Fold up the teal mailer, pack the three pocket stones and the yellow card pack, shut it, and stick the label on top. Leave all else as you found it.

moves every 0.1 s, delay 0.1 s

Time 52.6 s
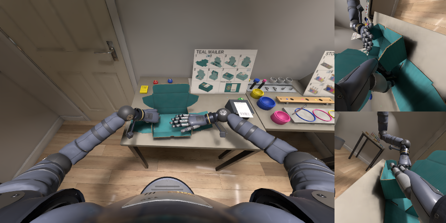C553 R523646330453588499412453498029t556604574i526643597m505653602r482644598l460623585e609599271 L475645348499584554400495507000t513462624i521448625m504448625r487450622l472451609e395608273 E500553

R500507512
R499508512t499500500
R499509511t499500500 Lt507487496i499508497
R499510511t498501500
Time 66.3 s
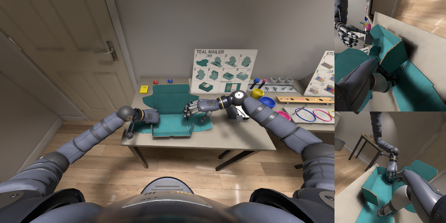C553 R532622335455589499411455497096t517492624i521603625m504604625r488605622l471603603e616587273 L475644347499584553400495506000t515463625i521450626m504449625r487451622l472451609e393607274 E500553

R499509496500500496500t499512500i500488500m500488500r500489500l501494503
R499509496500500496500t500502500i500499500m500498500r500493500l500494503
R499510495500500496500t501513500i500493501m500494500r500493500l500493503
R499510495500500496500t500501500i500496500m500495500l500498501
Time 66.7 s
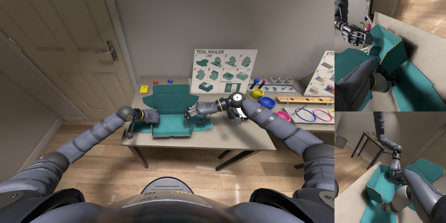C553 R532626333460592499408460497071t515505625i521591626m504592625r487591622l472594608e617587273 L475644347499584553400495506000t515463625i521450626m504449625r487451622l472451609e393607274 E500553

R498510496500500496500t500512499i500494500m500496500l500497501
R498510497500500496500t500496499i500501499m500498500
R497510497500500496500t500496500i500501500m500499500
R496509498500500496500l500499500
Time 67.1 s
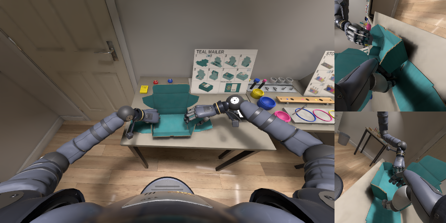C553 R532630331466594499406466497059t515512624i521586625m504587625r487587621l472589609e617587272 L475644347499584553400495506000t515463625i521450626m504449625r487451622l472451609e393607274 E500553

R495509499500500496500 Lt503483494i499504498
R495510499500500496500t500499500
R495510499500500496500
R493508501500500496500
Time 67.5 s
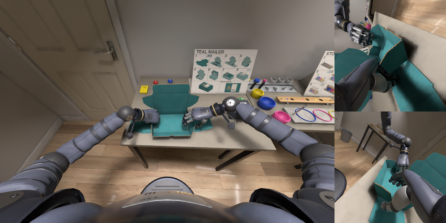C553 R530634330471596499404471497064t515507625i521587626m504587625r487587621l472589609e616588273 L475644347499584553400495506000t515463625i521450626m504449625r487451622l472451609e393607274 E500553

R486503503
R480497506
R479495506
R481496504
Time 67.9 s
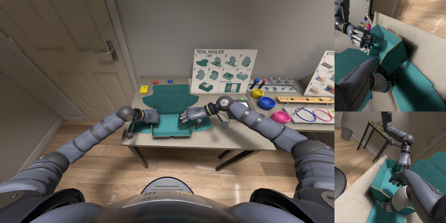C553 R525635331474597499403474497064t515507625i521587626m504587625r487587621l472589609e613590277 L475644347499584553400494506000t515463625i521450626m504449625r487451622l472451609e393607274 E500553

R483499501500500503500e494502506
R484500499500500506500e496505501
R486502496500501508500
R487504493500500509500
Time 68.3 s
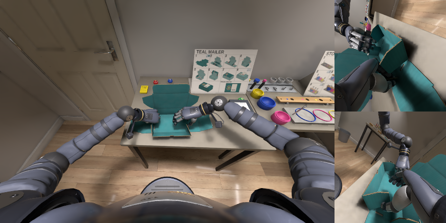C553 R517634332470595499405470497065t515507624i521587626m504587625r487587621l472589609e609591280 L475644347499584553400494506000t515463625i521450626m504449625r487451622l472451609e393607274 E500553

R490505491500500509500t500501500
R492507491499500509500
R495509491499500509500
R497508493500500507500
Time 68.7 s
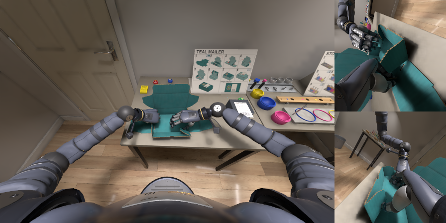C553 R512636328457590499410456498065t515506624i521587626m504587625r487587621l472589609e608596276 L475643347499584553400494506000t515463625i521450626m504449625r487450622l472451609e393607274 E500553

R500501500500500499500
R502494509500500492500t501502500
R508490515500500488500 L499505500
R515491515500500487500
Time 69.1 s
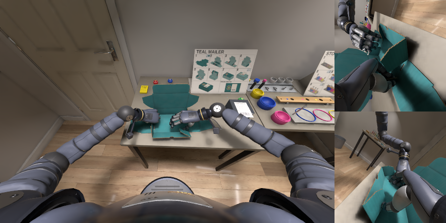C553 R512635329460592499408460497064t515508624i521587626m504587625r487587621l472589609e608596276 L475643347499584553400494506000t515462625i521450626m504449625r487450622l472451609e393607274 E500553

R521494511500500489500t501500500
R524497507500500492500t500499500
R524491504500500500500
R521483504500500507500
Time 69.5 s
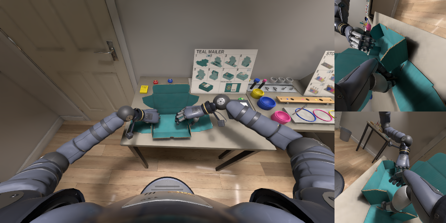C553 R521633332473596499404473497063t515508624i521587626m504587625r487587621l472589609e610590279 L475643347499584553400495506000t515462625i521450626m504449625r487450622l472451609e393607274 E500553

R516478503500500510500e512493489
R510477503500500510500
R504485502500500506500 Lt504483494i500503499m500501500
R500495501
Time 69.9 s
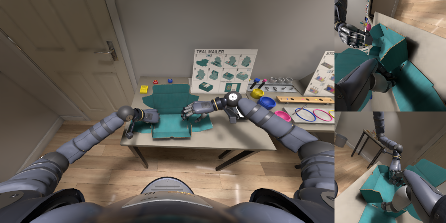C553 R527624334461592500408461497064t515508624i521587626m504587625r487587621l472589609e615587275 L475643347499584553400494506000t515462625i521450626m504449625r487450622l472451609e393607274 E500553

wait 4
R500500500
hold
hold
hold
R500501500t505502501i500503499
Rt531519499i502518497m500511501r500504500l500501500
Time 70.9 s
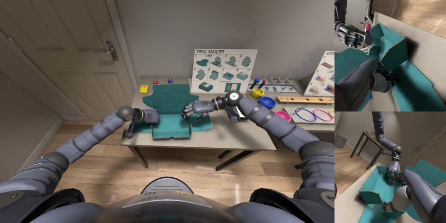C553 R527623334460592499408460497064t515508624i521587626m504587625r487587621l472589609e615587275 L475643347499584554400494506000t515462625i521449626m504449625r487450622l472451609e393607274 E500553

Rt552543486i504539487m500530499r499516499l497507497
Rt549565468i505545479m500551488r497535493l494517492
Rt519573455i504533480m500551478r496549479l490527482
Rt491557461m500535478r496539478l491525480
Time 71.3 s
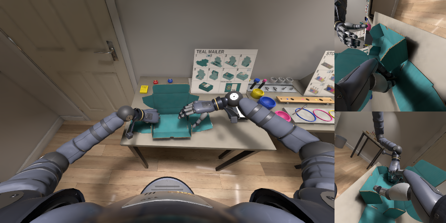C553 R527623333460592499408460497062t557534619i523615619m504608626r487598621l471593608e615587275 L475643347499584554400494506000t515462625i521449626m504449625r487450622l472451609e393607274 E500553

Rt483531479i501507493m500515488
Rt488511494i501506493m500506494r499507493l497508492
Rt493504499r500503497l499503497
R498511497499500501500i500503497 Li500504498m501502499l499500500
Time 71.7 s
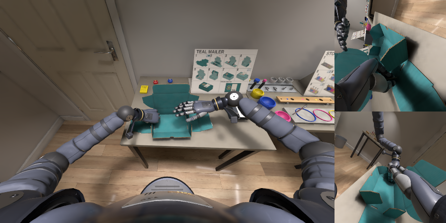C553 R527623333460592499408460497030t560601575i527641600m504652603r483643599l461622586e615587275 L475643347499584554400494506000t515462625i521449626m504449625r487450622l472451609e393607274 E500553

R494530490499500503500
R492545485500500505500t499501499
R491549484500500505500
R493541488500501504500e492517489
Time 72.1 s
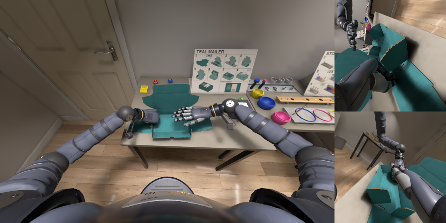C553 R526631330457590499410457498030t556603575i527644597m504653601r483645597l460623585e614593271 L475643347499584554400494506000t515462625i521449626m505449625r487450622l472451609e393607274 E500553

R496528494
R499514501500500500500
R500505506
R500502509
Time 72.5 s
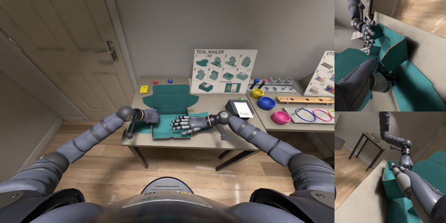C553 R523646326453588499412453498030t556604574i527644597m504653601r483645597l460623585e611598269 L475644347499584554400494506000t515462625i521449626m505449625r487450622l471451609e393607274 E500553

R500503511
R500503512
R500505512
R500506511
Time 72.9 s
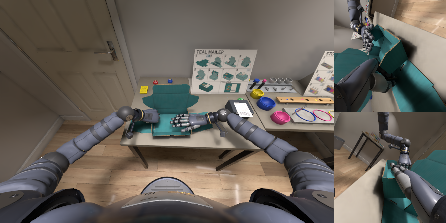C553 R523646330453588499412453498030t556604574i527644597m504653601r483645597l460623585e609599271 L475644347499584554400494506000t515462625i521449626m505449625r487450622l471451609e393607274 E500553

R500507511t499500501
R499508511
R498509511
R499509510t501500500
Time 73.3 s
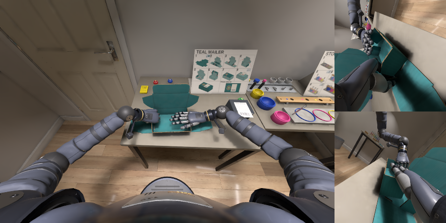C553 R523646335453588499412453498029t555604574i527644597m504653601r483645597l460623585e607600274 L475644347499584554400494506000t515462625i521449626m505449625r487450622l471451609e393607274 E500553

R499509509
R499509509499500500500t499500500
R499509508498500500500t497501500
R499509507497500500500t496501501
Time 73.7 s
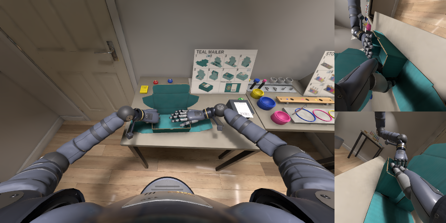C553 R522647338453588498412453498030t556604574i527644597m504653601r483645597l460623585e604600277 L475644347499584554400495506000t515462625i521449626m505449625r487450622l471451609e393607274 E500553

R499509507497500500500t499500501
R499510504495500500500
R500510500492500500500t501499500
R500510499493500500500t500499500
